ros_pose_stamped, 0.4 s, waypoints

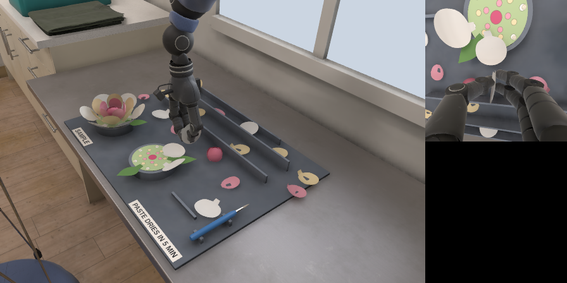R 522 -430 63, -4 -13 -99, 41 90 -14, 0, tips 0 -12 176, 15 8 177, -15 6 178. Base. Camera -132 -900 634, 69 41 -60, 53 -85 3
pose: {position: {x: 0.5222, y: -0.4305, z: 0.0628}, orientation: {x: -0.210, y: -0.975, z: 0.069, w: 0.007}}
gripper: {position: 0.0000}
thumb: {thumb_x: 0.0000, thumb_y: -0.0124, thumb_z: 0.1757}
index: {index_x: 0.0152, index_y: 0.0076, index_z: 0.1766}
middle: {middle_x: -0.0152, middle_y: 0.0064, middle_z: 0.1779}
base: {forward: 0.0000, left: 0.0000, turn_left: 0.000}

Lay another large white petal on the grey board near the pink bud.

pose: {position: {x: 0.5190, y: -0.4294, z: 0.0480}, orientation: {x: -0.208, y: -0.976, z: 0.065, w: 0.001}}
thumb: {thumb_x: 0.0000, thumb_y: -0.0108, thumb_z: 0.1756}
index: {index_x: 0.0152, index_y: 0.0066, index_z: 0.1764}
middle: {middle_x: -0.0152, middle_y: 0.0055, middle_z: 0.1765}
base: {forward: 0.0000, left: 0.0000, turn_left: 0.001}
